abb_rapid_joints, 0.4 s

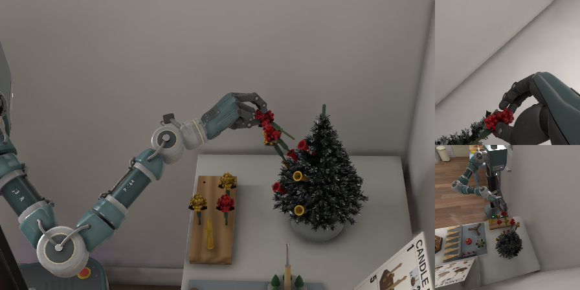R joints 45 54 -40 107 -5 -27 56, 689 -200 421, 88 8 -47, 44 26 86, 18, tips 15 31 124, 24 63 125, 6 65 125, -10 42 56, -22 42 51. Torso joints 700. Camera 466 -1380 1530, 7 70 -71, 98 -17 -6
MoveAbsJ [44.9,53.6,-39.6,107.0,-4.8,-26.6,56.1], vmax, fine, tool0;
g_MoveTo 18.0;
Set_thumb [14.8,31.0,123.7];
Set_index [23.6,63.4,124.7];
Set_middle [6.3,64.6,124.6];
Set_ring [-10.4,42.0,56.0];
Set_little [-22.1,42.2,50.7];
Set_torso [700.3];

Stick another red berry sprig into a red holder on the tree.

MoveAbsJ [43.6,51.3,-39.0,103.6,-7.0,-24.2,56.1], vmax, fine, tool0;
g_MoveTo 3.1;
Set_thumb [15.3,41.4,120.9];
Set_index [22.9,59.3,123.6];
Set_middle [6.4,59.8,122.7];
Set_ring [-10.7,42.3,55.9];
Set_little [-21.7,42.2,50.5];
